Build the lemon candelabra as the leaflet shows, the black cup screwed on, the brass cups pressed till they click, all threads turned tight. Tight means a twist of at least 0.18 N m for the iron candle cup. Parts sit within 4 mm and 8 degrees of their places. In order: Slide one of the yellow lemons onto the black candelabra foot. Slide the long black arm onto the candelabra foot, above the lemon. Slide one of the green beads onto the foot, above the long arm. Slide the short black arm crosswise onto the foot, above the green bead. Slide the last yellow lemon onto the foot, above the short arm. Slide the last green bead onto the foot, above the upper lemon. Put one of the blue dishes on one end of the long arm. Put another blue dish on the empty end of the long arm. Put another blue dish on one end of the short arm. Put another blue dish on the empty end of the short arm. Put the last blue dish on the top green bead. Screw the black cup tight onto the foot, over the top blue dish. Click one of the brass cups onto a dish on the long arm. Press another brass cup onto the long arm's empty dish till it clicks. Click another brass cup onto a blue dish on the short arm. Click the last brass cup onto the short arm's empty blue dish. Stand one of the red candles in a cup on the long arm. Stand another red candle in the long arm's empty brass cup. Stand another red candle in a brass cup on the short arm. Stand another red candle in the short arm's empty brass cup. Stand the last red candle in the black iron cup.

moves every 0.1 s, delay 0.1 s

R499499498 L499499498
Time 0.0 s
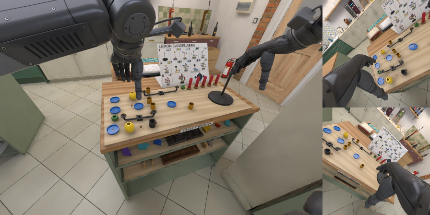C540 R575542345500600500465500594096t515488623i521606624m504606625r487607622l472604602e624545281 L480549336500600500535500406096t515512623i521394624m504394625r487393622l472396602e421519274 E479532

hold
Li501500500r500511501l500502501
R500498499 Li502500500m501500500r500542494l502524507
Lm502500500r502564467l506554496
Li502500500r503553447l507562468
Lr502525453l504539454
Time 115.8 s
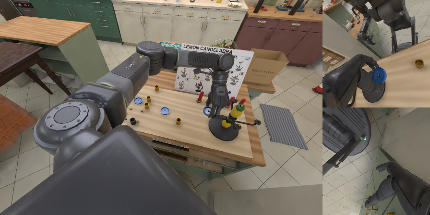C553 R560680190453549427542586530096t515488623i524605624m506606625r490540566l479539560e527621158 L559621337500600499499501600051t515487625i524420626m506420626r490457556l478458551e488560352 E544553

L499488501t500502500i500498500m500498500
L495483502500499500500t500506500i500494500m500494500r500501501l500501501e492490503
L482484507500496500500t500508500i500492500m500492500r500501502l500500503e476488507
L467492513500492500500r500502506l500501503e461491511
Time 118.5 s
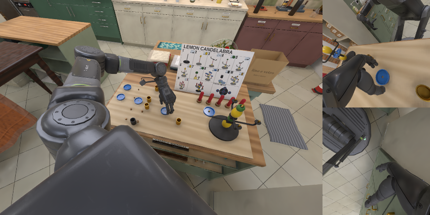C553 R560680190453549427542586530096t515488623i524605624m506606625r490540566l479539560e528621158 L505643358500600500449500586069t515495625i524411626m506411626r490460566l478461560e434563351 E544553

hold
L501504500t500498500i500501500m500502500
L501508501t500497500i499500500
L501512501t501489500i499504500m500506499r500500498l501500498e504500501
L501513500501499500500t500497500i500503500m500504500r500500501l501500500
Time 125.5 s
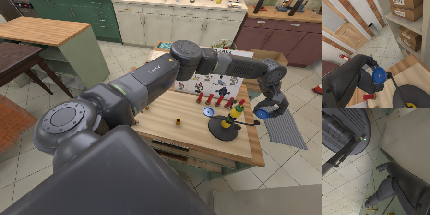C553 R560681190453549427542586530096t515488623i524605624m506606625r490540566l479539560e527621158 L615613327500600500403500525049t516486624i524422626m506423625r490457556l478458551e516553337 E544553

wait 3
L498502495
L497506489
L496509488
L497510491501500499500
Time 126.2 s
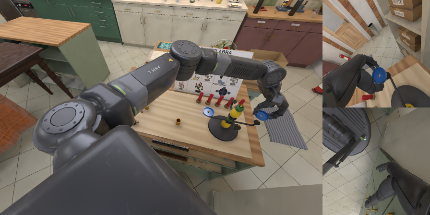C553 R560681190453549427542586530096t515488623i524605624m506606625r490540566l479539560e527621158 L615614325500600500403500525049t516486624i524422626m506423625r490457556l478458551e516554337 E544553

L498510495
L499509498
L499509500
L499508500
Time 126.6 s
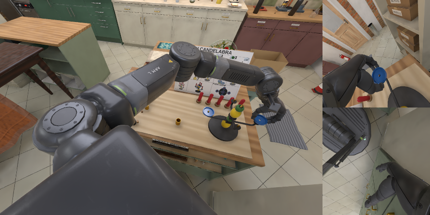C553 R560681190453549427542586530096t515488623i524605624m506606625r490540566l479539560e527621158 L614618322500600501403500525049t516486624i524422626m506423625r490457556l478458551e515555337 E544553

L499505500
hold
hold
L500502501
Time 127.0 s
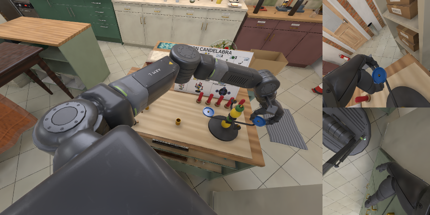C553 R560681190453549427542586530096t515488623i524605624m506606625r490540566l479539560e527621158 L614620322500600501403500525049t516486624i524422626m506423625r490457556l478458551e515557337 E544553

L500504501t500486498i499507499m500507498
L499504501t500495500i500503500m500502500
L499501501t500501500i500499500m500499500
L499499501t500501500m500499500
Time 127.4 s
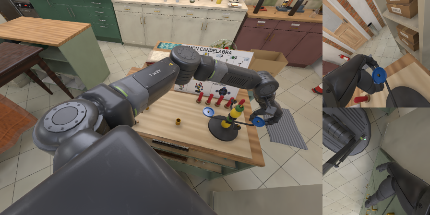C553 R560681190453549427542586530096t515488623i524605624m506606625r490540566l479539560e527621158 L614622322500600501403500525051t515487625i524421626m506422626r490457556l478458551e515558337 E544553

L499496500t500501500i500498500m500498500
L499487500t500502500i500497500m500498500
L499477501500499500500t500505500i500494500m500494500r500501501l500501501e498483503
L498463502t500508500i500492500m500491500r500501502l500500503e497475504
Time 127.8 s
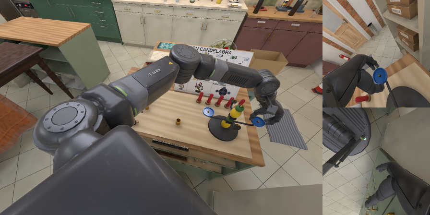C553 R560681190453549427542586530096t515488623i524605624m506606625r490540566l479539560e527621158 L614619322500600501403500525055t515489625i524418626m506420626r490457556l478458551e515557337 E544553

L496453502500498501500t500506500r500502506l501502505e495470504
L492444503500497500500i499497500r500501504l500501503e488468507
L485444507500496500500r500503504l501502505e482467510
L473450514500495500500r500502503e473467515
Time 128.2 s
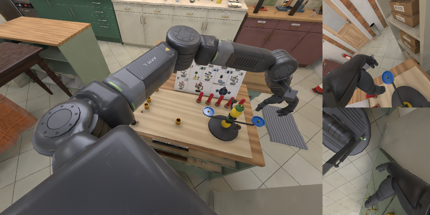C553 R560680190453549427542586530096t515488623i524605624m506606625r490540566l479539560e527621158 L612600323500600501402500521069t515495625i524411626m506411626r490459561l478460555e513545339 E544553

L463460519499494500500r500501503l501501503
L454482523499494501500r500500502l500500502
L449499525499493501500r500500502
L447512527500493501500r500500502e448498521
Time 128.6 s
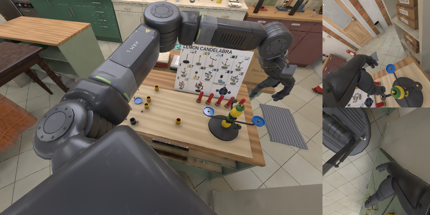C553 R560680190453549427542586530096t515488623i524605624m506606625r490540566l479539560e527621158 L597587331500600501401500513069t515496625i523411626m506411626r490461564l479461559e499534346 E544553

L448516527500494500500r500499501e448502518
L449518526500494500500r500499501e450504514
L449518525499493500500e449506511
L448518525499493501500e448508508
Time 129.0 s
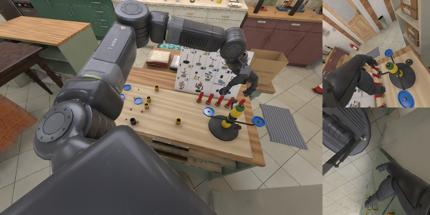C553 R560680190453549427542586530096t515488623i524605624m506606625r490540566l479539560e527621158 L574595342501600501400501503069t515496625i523411626m506411626r490460566l478461560e473535355 E544553

L448518526500494501500e449508504
L448519526500494501500
L452517524500494501500
L469510515500496500500
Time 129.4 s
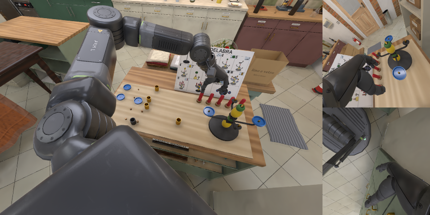C553 R560680190453549427542586530096t515488623i524605624m506606625r490540566l479539560e527621158 L554601353500600501400500494069t515496625i523411626m506411626r490460566l478461560e453539356 E544553

L488504506
hold
L503499500500500501500
hold
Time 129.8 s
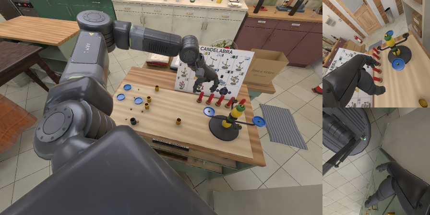C553 R560680190453549427542586530096t515488623i524605624m506606625r490540566l479539560e527621158 L550603354501600501400501492069t515496625i523411626m506411626r490460566l478461560e449540355 E544553

L491503505500498501500
L471510515500496500500
L454516523500494500500
L448518526500493500500e452511487
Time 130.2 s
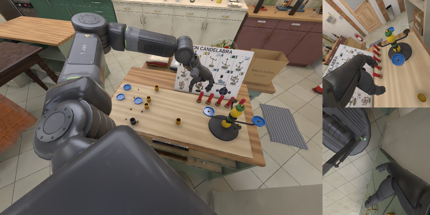C553 R560680190453549427542586530096t515488623i524605624m506606625r490540566l479539560e527621158 L543605358500600501401500489069t515496625i523411626m506411626r490460566l478461560e445541355 E544553

L448518526499493500500e454509484
L450518526499494500500
L449519526500494501500
L450518525500493501500
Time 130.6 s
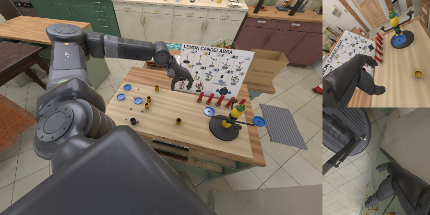C553 R560680190453549427542586530096t515488623i524605624m506606625r490540566l479539560e528621158 L520613370500600500402500479069t515496625i523411626m506411626r490460566l478461560e423547347 E544553

L450517525500493500500
L450517526500493500500
L450517526500493501500
L450518526500493501500
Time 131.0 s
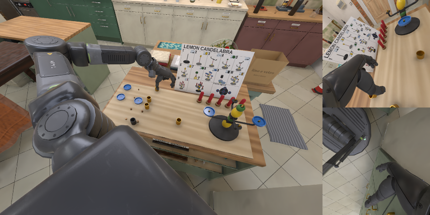C553 R561680190453549427542586530096t515488623i524605624m506606625r490540566l479539560e528621158 L502620378500600500404500471069t515496625i523411626m506411626r490460566l478461560e413551340 E544553

L450518526500494500500
L449518526500494500500
L449517526500493500500
L450517526500493501500
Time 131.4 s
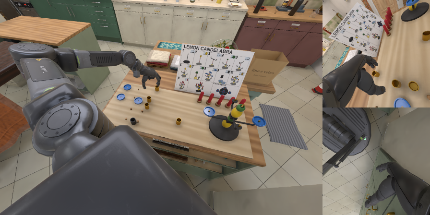C553 R561680190453549427542586530096t515488623i524605624m506606625r490540566l479539560e528621158 L479628390501600500408501461069t515496625i523411626m506411626r490460566l478461560e404553332 E544553

L450518525500493501500
L450518526500493501500
L450517525500494500500
L450517526500495500500
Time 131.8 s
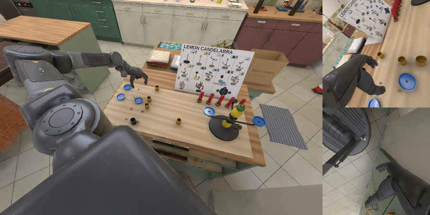C553 R561680190453549427542586530096t515488623i524605624m506606625r490540566l479539560e528621158 L459635400500600499412500453069t515496625i523411626m506411626r490460566l478461560e403553331 E544553

L451517525500496500500
L457515522
L466511518501499501500
L478507512501499501500
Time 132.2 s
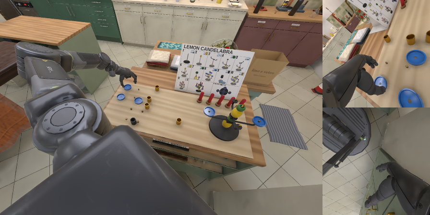C553 R561680190453549427542586530096t515488623i524605624m506606625r490540566l479539560e528621158 L442641408501600499414500449069t515496625i523411626m506411626r490460566l478461560e406553334 E544553

L489504507
L496503503
hold
hold
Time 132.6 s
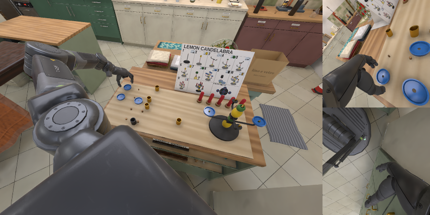C553 R561680190453549427542586530096t515488623i524605624m506606625r490540566l479539560e528621158 L437643411500600500414500449069t515496625i523411626m506411626r490460566l478461560e409554337 E544553

hold
L502499500
hold
L502501500i500499500
L502505500t500493500i500502500m500503500r500500499l501500499
L503509499t500498500i500501500m500502500r500500501l501500500
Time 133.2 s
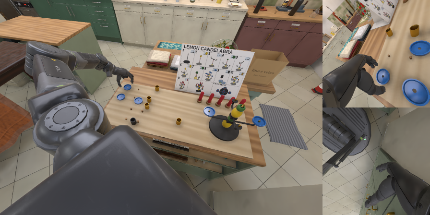C553 R561680190453549427542586530096t515488623i524605624m506606625r490540566l479539560e528621158 L437644411500600500414500449068t515495625i523411626m506412626r490460566l479461560e410554337 E544553

L503512499t500495500m500503500r500499500
L503512500t499500500r500500501
L502510500t500494500i500505500m500507500
L502506500t500491500i500510500m500511500
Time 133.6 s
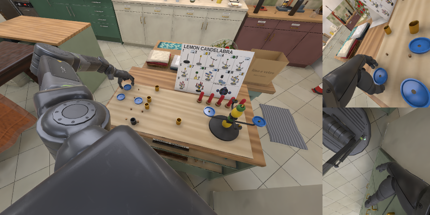C553 R561680190453549427542586530096t515488623i524605624m506606625r490540566l479539560e528621158 L438649411500600500414500449063t515491625i523412626m506414626r490460566l479461560e411556338 E544553

Lt500491500i500510500m500505500
Lt500497500i500504500m500505500
Lt500497499m500503499r500500499
Lt501487498i500506499m500508498r500500497l500500498
Lt502476495i499511498m500512496l500500497
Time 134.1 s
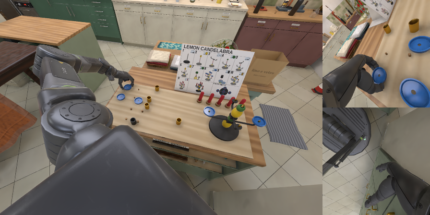C553 R561680190453549427542586530096t515488623i524605624m506606625r490540566l479539560e528621158 L438650411500600500414500449050t515486624i524420626m506422625r490460566l479461559e412558339 E544553

Lt502474495i499512498m500513497r500500497
Lt501473494i499513498m500514496r500500497l501500497
Lt501474495m500514497r500500497
Lr500500497l501499498
Lt501476495i498512498m500513497r500500497l500500498
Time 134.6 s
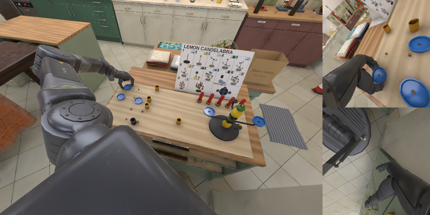C553 R561680190453549427542586530096t515488623i524605624m506606625r490540566l479539560e528621158 L438650411500600500414500449048t515485624i524421625m506422625r490460561l479461555e412558339 E544553

Lt501477496i498511499m500512497l500500498
L503499499t501480497i498509499m500511498r500499497l500500498
Lt501481497i499509499l500499498
Lm500510498
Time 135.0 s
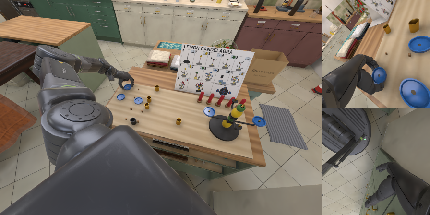C553 R561680190453549427542586530096t515488623i524605624m506606625r490540566l479539560e528621158 L438650411500600500414500449048t515486624i524421626m506422625r491460558l479460553e412558338 E544553

Lt501481497r499499499l500499499
Li499508499l500499499
Lt501482498r499499499
Lr500499499l500499499
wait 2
Lt502481497r500499500
L501498500
L502497500
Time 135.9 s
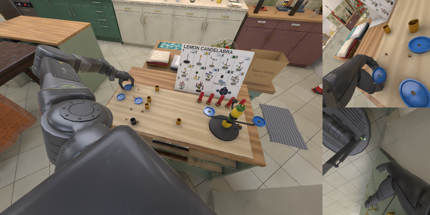C553 R561680190453549427542586530096t515488623i524605624m506606625r490540566l479539560e528621158 L438650411500600500414500449049t515486625i524421626m506422626r490458556l478458551e412558339 E544553

L502491500
L504483499
L513475495
L527469490
